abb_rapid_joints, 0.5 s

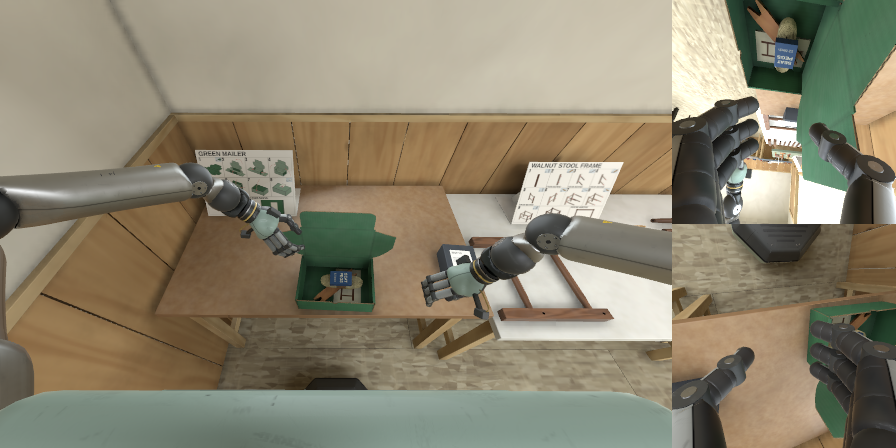R joints 89 74 -118 120 -51 0 40, 383 -285 1008, 0 33 -94, -2 94 33, 54, tips 0 -38 145, 23 33 146, 0 33 147, -23 33 147. L joints 89 49 -114 97 -35 24 -36, 531 120 1066, -3 -65 -76, 100 0 -4, 49, tips 0 34 145, 23 -32 146, 0 -32 147, -23 -32 146. Torso joints 929. Base. Head 0 52. Camera 130 0 1649, 62 0 -78, 0 -100 0
T_ROB_R: MoveAbsJ [89.0,73.7,-118.0,120.2,-51.2,-0.4,40.3], vmax, fine, tool0;
T_ROB_R: g_MoveTo 53.6;
T_ROB_R: Set_thumb [0.0,-38.3,144.9];
T_ROB_R: Set_index [23.0,33.0,146.4];
T_ROB_R: Set_middle [0.0,33.0,146.7];
T_ROB_R: Set_ring [-23.0,32.8,146.6];
T_ROB_L: MoveAbsJ [89.1,48.7,-113.7,97.1,-35.3,24.3,-35.6], vmax, fine, tool0;
T_ROB_L: g_MoveTo 48.6;
T_ROB_L: Set_thumb [0.0,33.9,144.9];
T_ROB_L: Set_index [23.0,-32.0,146.5];
T_ROB_L: Set_middle [0.0,-32.4,146.5];
T_ROB_L: Set_ring [-23.0,-32.3,146.5];
Set_torso [929.0];
Set_base [0.0,0.0,0.0];
Set_head [0.1,51.5];

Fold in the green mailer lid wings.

T_ROB_R: MoveAbsJ [88.7,70.7,-115.9,111.8,-46.9,10.7,18.2], vmax, fine, tool0;
T_ROB_R: g_MoveTo 48.4;
T_ROB_R: Set_thumb [0.0,-34.0,144.8];
T_ROB_R: Set_index [23.0,32.0,146.4];
T_ROB_R: Set_middle [0.0,32.0,146.7];
T_ROB_R: Set_ring [-23.0,31.8,146.6];
T_ROB_L: MoveAbsJ [82.6,45.9,-113.7,69.9,-28.5,52.4,-48.9], vmax, fine, tool0;
T_ROB_L: Set_thumb [0.0,34.2,144.5];
T_ROB_L: Set_index [23.0,-32.4,146.2];
T_ROB_L: Set_middle [0.0,-32.0,145.8];
T_ROB_L: Set_ring [-23.0,-32.7,146.3];
Set_base [-0.1,0.0,0.0];
Set_head [0.1,51.4];
